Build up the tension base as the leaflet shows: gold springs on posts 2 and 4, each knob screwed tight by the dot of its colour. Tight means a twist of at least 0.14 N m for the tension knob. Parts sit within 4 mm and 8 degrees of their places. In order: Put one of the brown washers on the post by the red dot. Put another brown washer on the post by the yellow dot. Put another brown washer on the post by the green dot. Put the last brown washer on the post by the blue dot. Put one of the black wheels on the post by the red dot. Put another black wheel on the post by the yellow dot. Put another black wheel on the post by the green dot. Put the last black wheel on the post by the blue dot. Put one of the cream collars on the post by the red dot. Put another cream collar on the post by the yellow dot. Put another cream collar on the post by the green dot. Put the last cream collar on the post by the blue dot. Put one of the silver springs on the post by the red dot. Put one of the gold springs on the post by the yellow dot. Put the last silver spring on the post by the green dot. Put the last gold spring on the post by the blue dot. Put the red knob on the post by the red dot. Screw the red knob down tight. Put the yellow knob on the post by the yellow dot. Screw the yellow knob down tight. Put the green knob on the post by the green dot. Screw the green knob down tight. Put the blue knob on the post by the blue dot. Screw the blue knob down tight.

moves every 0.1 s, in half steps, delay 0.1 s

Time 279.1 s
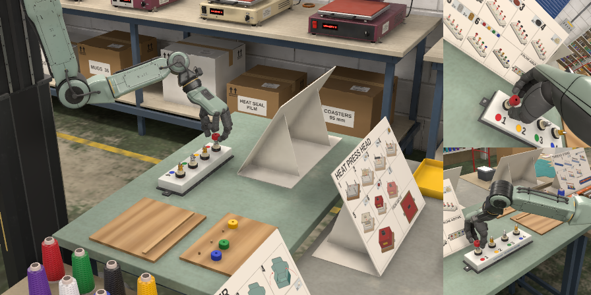C526 R490723736500600500583500445035t519529649i531584650m508584650r487549577e381678724

R500496500
R500494500r500500501
R500492500
R500488500
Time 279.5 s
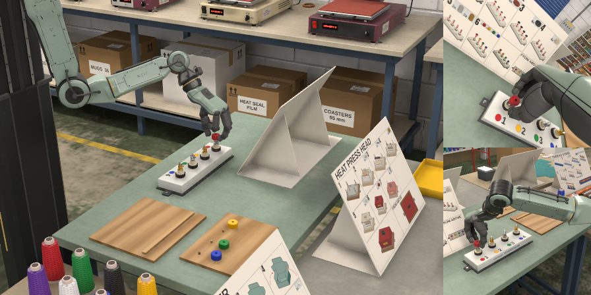C526 R490723736500600500583500445034t519530649i531583650m508583650r487548579e381678724

R501482498
R503480481500498500500
R504480457500494500500
R506488431500490500500
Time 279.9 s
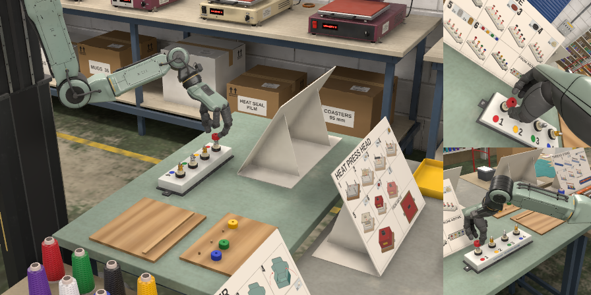C526 R490719734500600500584500445034t519530649i531582650m508583650r487548580e381678724

R509492412500488500500
R509496399500488500500
R510500393500488500500
R511504391500486500500
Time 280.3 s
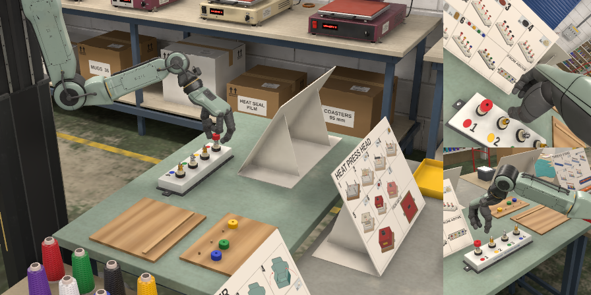C526 R492717716500600500588501453034t519530649i531582650m508583650r487548580e380678721

R512504389498486499500
R511504391498486499500
R510508393498486499500
R511508391498486499500
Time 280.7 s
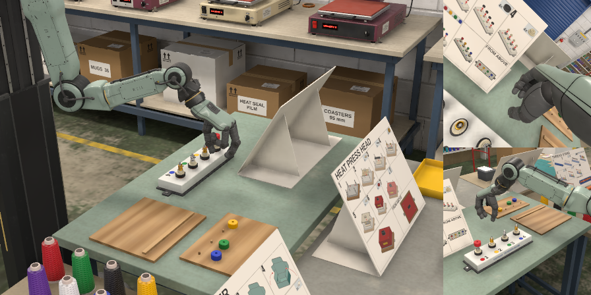C526 R495718692499600501593501463034t519530649i531582650m508583650r487548580e383678716

R510510390498486499500
R511512391499486497500
R510514393498488499500
R510516393498488499500
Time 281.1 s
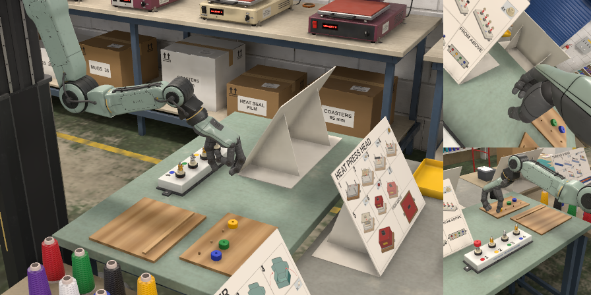C526 R497721668500600501597500474034t519530649i531582650m508583650r487548580e390676708

R510520393500486500500
R510524397500486500500
R509526404498488499500
R507530420498490499500
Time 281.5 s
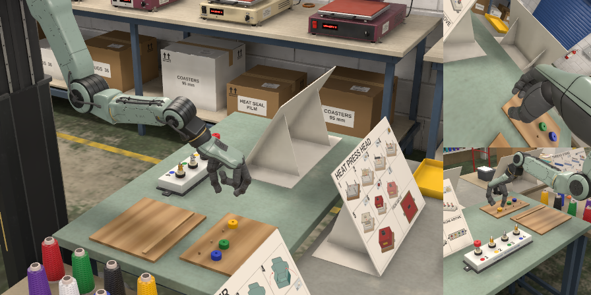C526 R499725644499600501599501485034t519530649i531582650m508583650r487548580e400670694

R507530438498492499500
R503530459
R502528479498498499500
R499520493
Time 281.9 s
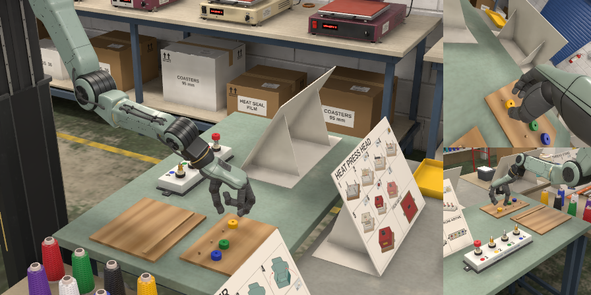C526 R501732629500600501600501491034t519530649i531582650m508583650r487548580e407663683

R500510500
hold
hold
hold
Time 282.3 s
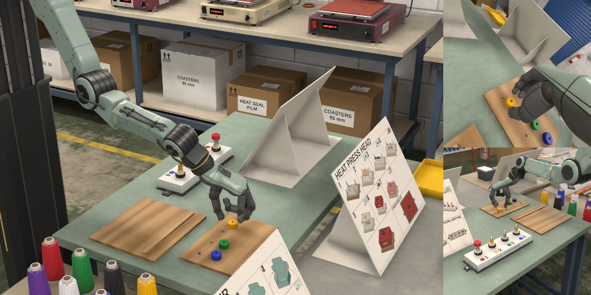C526 R501735628500600500600500491034t519530649i531582650m508583650r487548580e407663682

R503510504
R505520507
R504522505
R502520501
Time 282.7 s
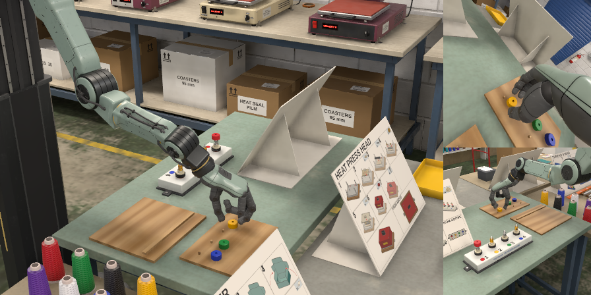C526 R501737629500600500600500491034t519530649i531582650m508583650r487548580e408662683

R498514499
R498508499
hold
hold
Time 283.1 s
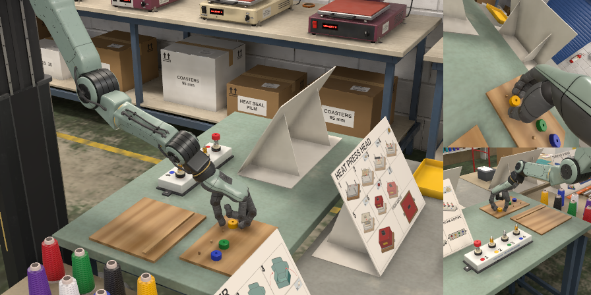C526 R501741629500600500600500491034t519530649i531582650m508583650r487548580e409662682

hold
Rt500504500i500496500m500496500
Rt500506500i500495500m500494500
Rt500506500i500494500m500494500
Rt500505500i500494500m500494500
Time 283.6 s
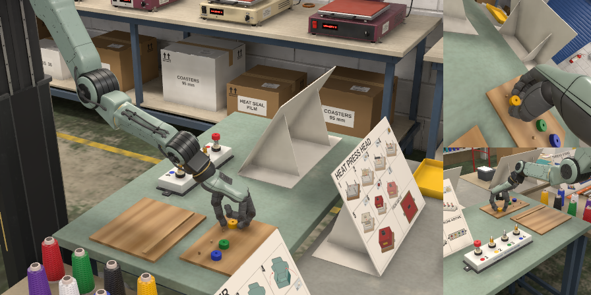C526 R502741629500600500600500491025t519534649i531578650m508579650r487548580e409662682

Rt500505500i500494500m500494500
Rt500502499i500499499m500499499
Rt501506498i499498499m500498498r500500499
Rt501511497i499497499m500496498r500500496
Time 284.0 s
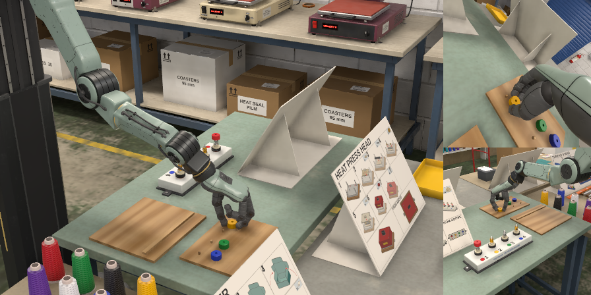C526 R502741629500600500600500491021t519535649i531575650m508576650r487548580e409662682

Rt501511497i499495499m500495498
Rr500500496
R500494500i499494498m499494498r500500497
R500486500r500500497
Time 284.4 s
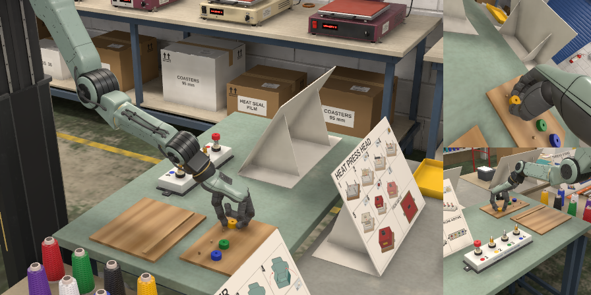C526 R501740629500600500600500491019t520537648i531575650m508576650r487548575e409662682

R499474506500498500500r500500497
R496462516500492500500m500495498r500501497
R492458532500484500500
R489462548500474500500i499495499r500501497
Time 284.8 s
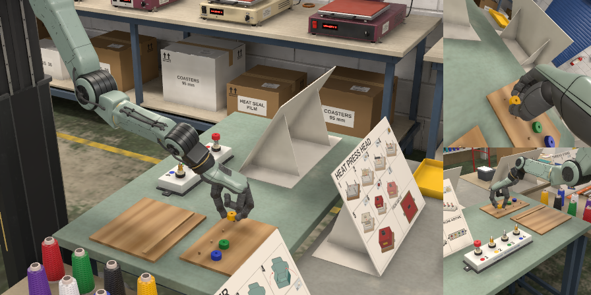C526 R501734632500600500600500496019t520537649i531575650m508575650r487549571e407663684

R487468561500468500500
R486474567502466501500
R487480570502464501500t500511497r500502499
R487482570502462501500
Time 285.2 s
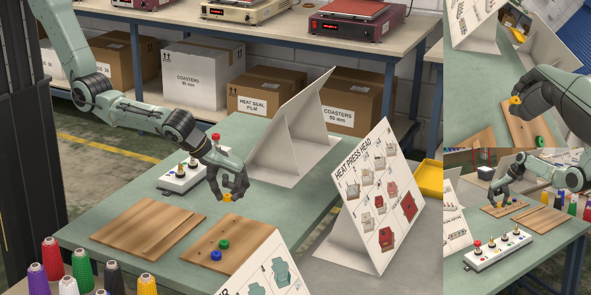C526 R498727645500600499598500519019t520537649i531575650m508575650r487550569e403667689

R486484567502464501500
R485486569502464501500
R487488570502464501500
R487488570502464501500
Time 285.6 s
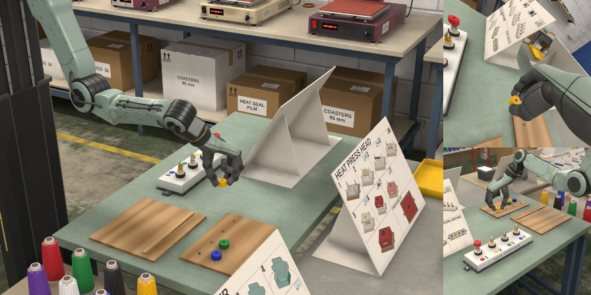C526 R495724660501600499589500545019t520537648i531575650m508575650r487551568e401669693

R485490569501462503500
R485492569501462503500
R487490570502464501500
R487492570504464502500
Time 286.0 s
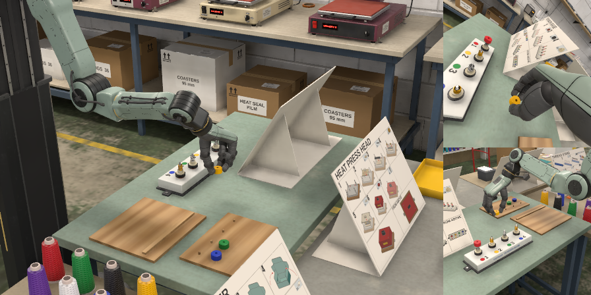C526 R491721675500600499573501568019t520537648i531575650m508575650r487551568e401671697

R485494569504464502500
R484494570502464501500
R485494569502464501500t499510497r499500499
R487494570502464501500
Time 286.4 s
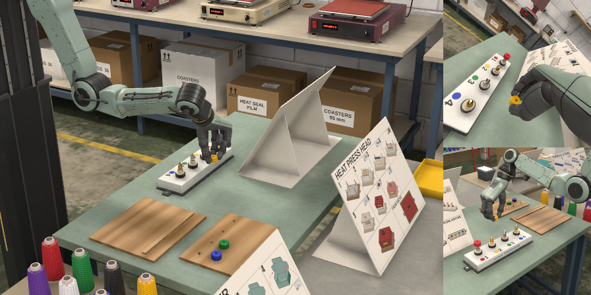C526 R488720690500600499552501585019t520537648i531575650m508575650r487551568e401671701

R487496570502464501500
R485496569502464501500
R486496567502466501500
R487498563502466501500
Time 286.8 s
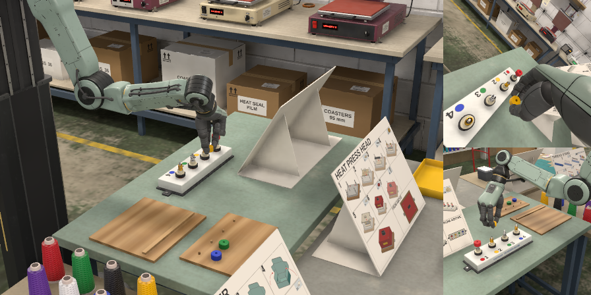C526 R485719706500600499527501596019t519537648i531575650m508576650r486551567e402672705

R488500557502470501500
R489500548500476500500
R492502537500480500500
R493504526502486501500
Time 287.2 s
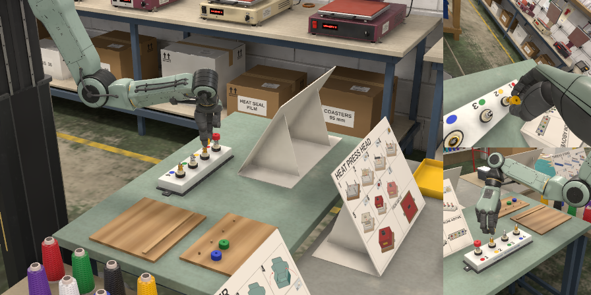C526 R482719717500600499506501600019t519537648i531575650m508576650r486551567e403672709

R496504516502492501500
R499504506
hold
hold
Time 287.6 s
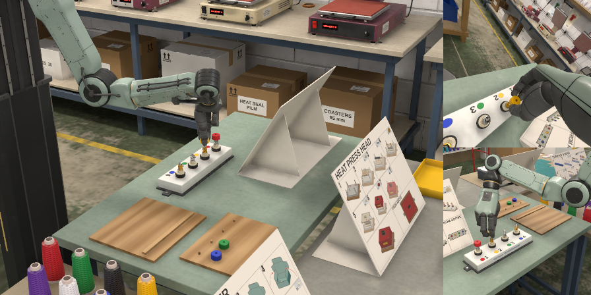C526 R481720720500600500500500600019t519537648i531575650m508576650r486551567e404672710

R500500500
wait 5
R498504499
R497510501t501510498
R497512501
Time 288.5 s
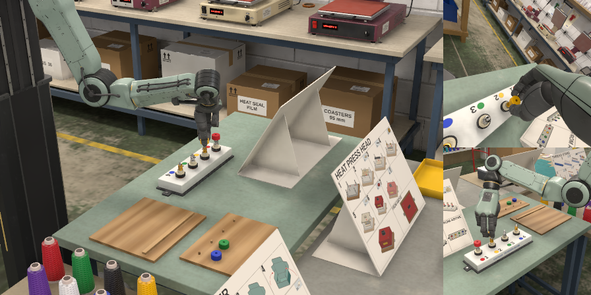C526 R481720720500600500500500600019t519537648i531575650m508576650r486551567e404672710

R500512500
R500508500
hold
hold
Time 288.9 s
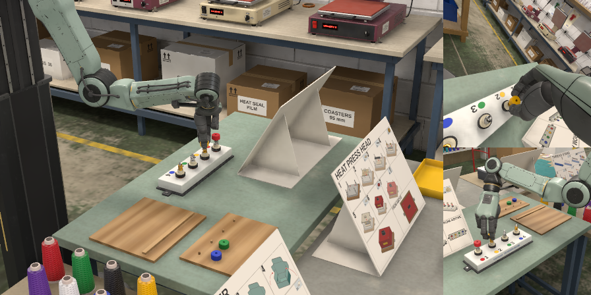C526 R481722721500600500500500600019t519536649i531575650m508575650r486551567e404672711

R498502499500536500500t501512497i499494498
R498502499500572500500t501513497
R497500501500582500500
R497502501500584500500m500494498
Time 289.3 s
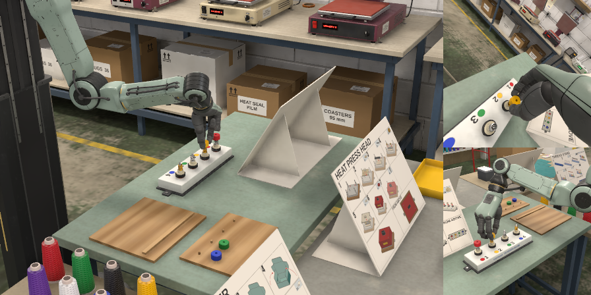C526 R481722721499600500534500594019t519537649i531575650m508576650r486551567e396674712

R499502502499582497500
R499502502499578497500i499493498
R499500502501572498500
R499500502500566500500
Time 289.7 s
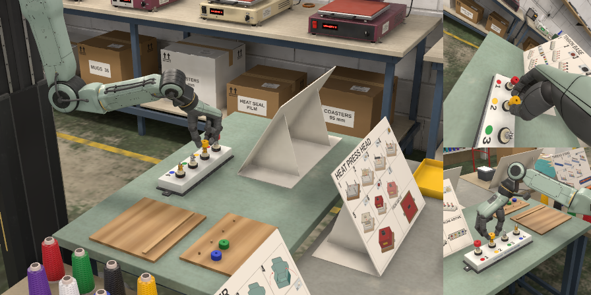C526 R481722721499600500582500558019t518537649i531574650m508576650r486551567e379678717

R500502500498562499500
R499502502498560499500
R499500502499558497500
R499500502499556497500
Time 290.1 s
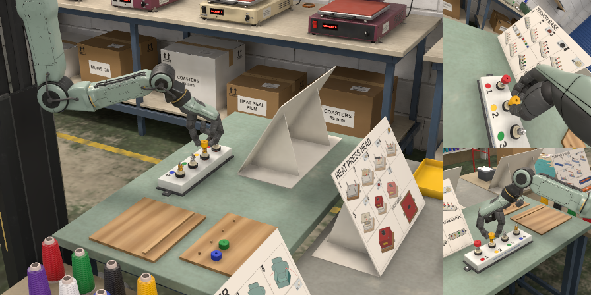C526 R481722721499600500599501514019t518537649i531574650m508576650r486551567e369679720

R500500500500556500500
R500500500500556500500t503512497
R499500502498556499500
R499500502498558499500
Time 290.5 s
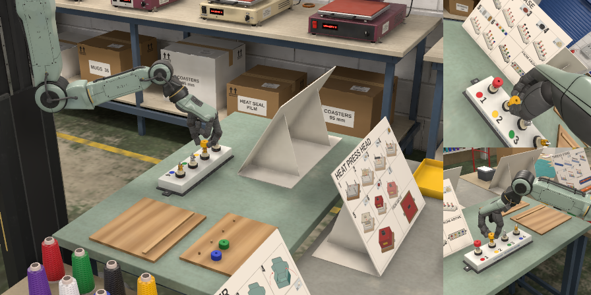C526 R481722721500600501596500472019t519537649i531575650m508576650r486551567e366679720

R501502503500560500500
R501502503499562502500
R502500501499566502500
R502500501501572503500
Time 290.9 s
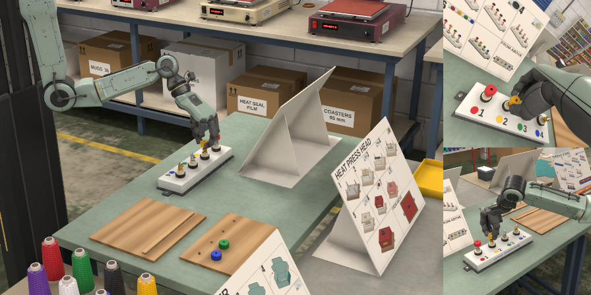C526 R481722721501600500573500431019t519537649i531575650m508576650r486551567e371679721

R502502501501578503500
R502502501499582502500
R502500501499584502500
R502500501501578503500
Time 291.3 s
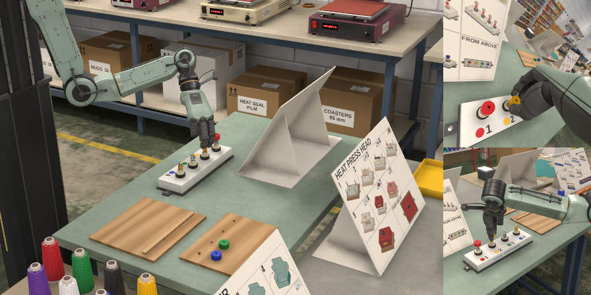C526 R481722721501600500521500402019t519537649i531575650m508576650r486551567e386677726

R502500501501548503500
hold
hold
hold
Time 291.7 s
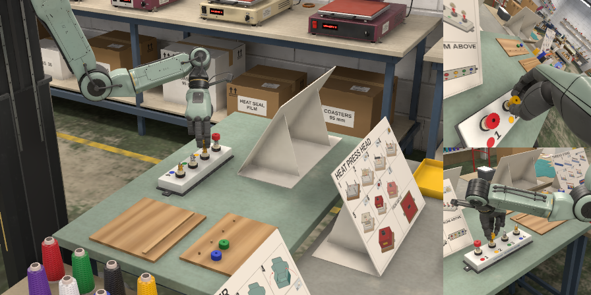C526 R482722721501600500491500400019t519537649i531575650m508576650r486551567e397674729

R499502502t501506498i499497499m500497499
R499502502500498500500t499500500i500499500m500500501
R499502502500496500500t500499500i500501500m500501500
R499502502502496501500
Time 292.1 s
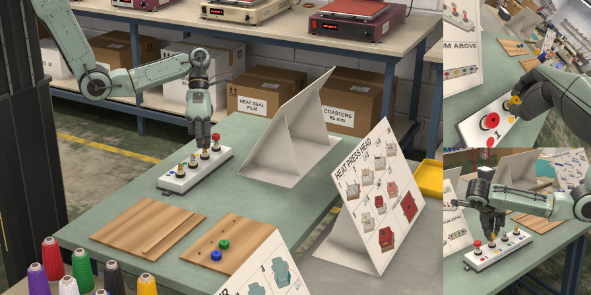C526 R482722721501600500492500400021t519536649i531576650m508577651r486551567e397674729

R499502502502496501500t500499500i500501500m500501499
R499502502500490500500m500501500
R497502501500462500500t500495500i500504500m500505500r500500501
R498500499500430500500i499505499m500505500r500498506
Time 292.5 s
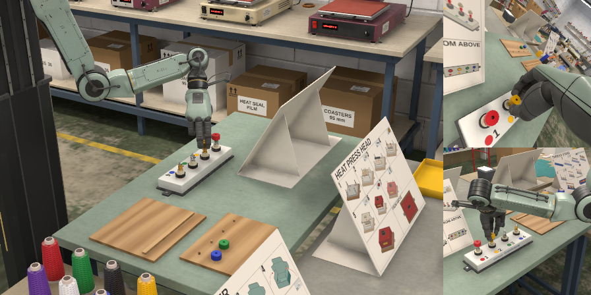C526 R482723721500600500501500400024t519535649i531578650m508579650r486551567e396675729

R496498498500416500500r501497508
R496498498499416497500i500501500m500500499r501497508
R499500497499422497500m500499500r500499506
R499500497501426498500r500500504
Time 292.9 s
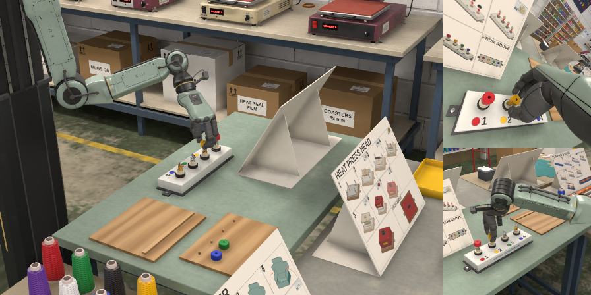C526 R481723721499600500558500419032t519531649i531582650m508582649r487548576e380678724

R500500500501430498500m500499500
R498498499501438498500
R499498497501442498500r500500501
R499500497501442498500
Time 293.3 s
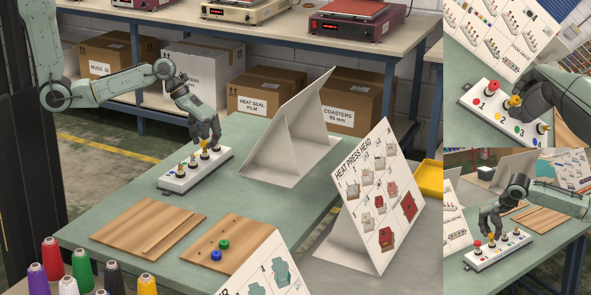C526 R481723721499600500591501458031t519531649i531581650m508581650r487548579e369679720

R501500498501444498500
R501500498501446498500
R501500498501446498500
R499500497501444498500
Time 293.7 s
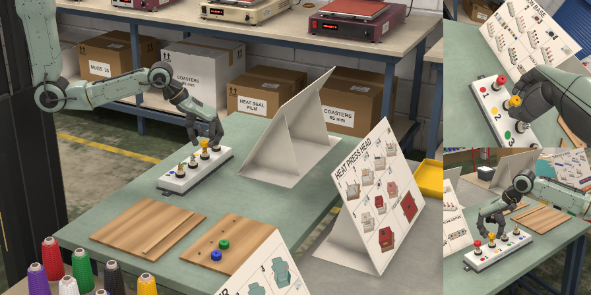C526 R481723721499600500600501500031t519531649i531581650m508581650r487548580e366679720

R499500497500444500500
R501500498500444500500
R504500497500440500500
R502500496502434501500
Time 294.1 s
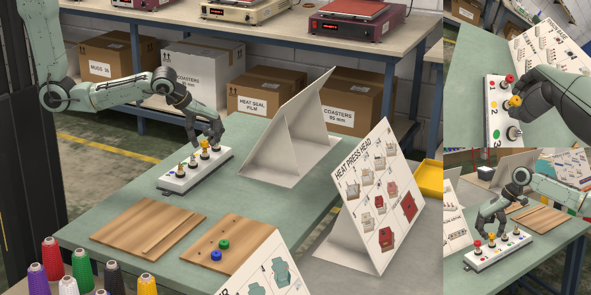C526 R481723721500600500591500542031t519531649i531581650m508581650r487548580e371679719

R501500498501430503500
R501500498499424502500
R503500499499418502500
R503500499501414503500
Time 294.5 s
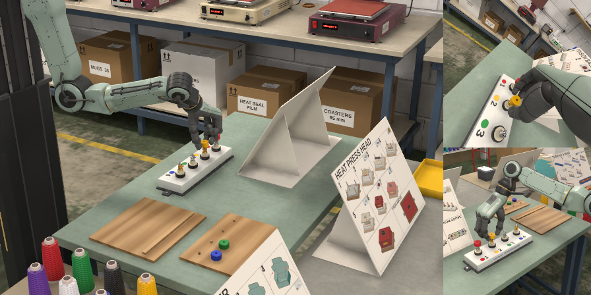C526 R481723720501600499554500584031t519531649i531581650m508581650r487548580e384678715

R503498499501412503500
R503498499499412502500
R502498501499430502500
R500498500501464503500
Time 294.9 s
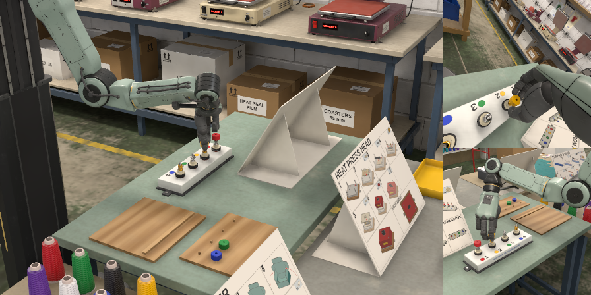C526 R482723720501600500492500600031t519531649i531581650m508581650r487548580e404672710

hold
hold
hold
hold
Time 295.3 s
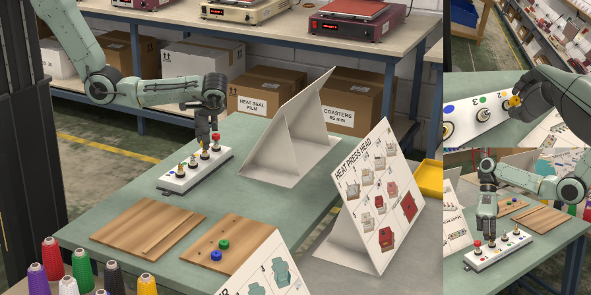C526 R481723720500600501482499598031t519531649i531581650m508581650r487548580e408670710

R500502500497502501500t500502500i500498500m500499500
Rt500505500i500495500m500496500
R499500502500502500500t500505500i500495500m500496500
R500498500500504500500t500505500i500495500m500496500
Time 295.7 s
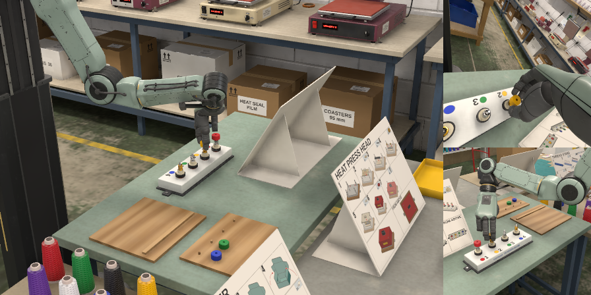C526 R482723720500600499483500599025t519534649i531578650m508579650r487548580e408670710

R500500500500504500500t500505500i500494500m500496500
R500500500500504500500t501500500i500499500m500499500
Rt501505499i499497499m500499500r500500499
R499500497500508500500t501510497i499495498m500497498r500500497
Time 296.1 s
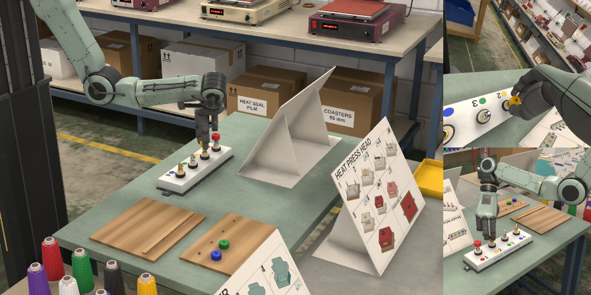C526 R481723720500600500486500599022t519535649i531576651m508577650r487548580e408670710

R499500497500540500500t501514496i499493498m500495498r500500496
R498500499500572500500t502512497r500500496
R497500501501584498500t502512497i498492498m499494498r500500496
R497500501501586498500r500500497
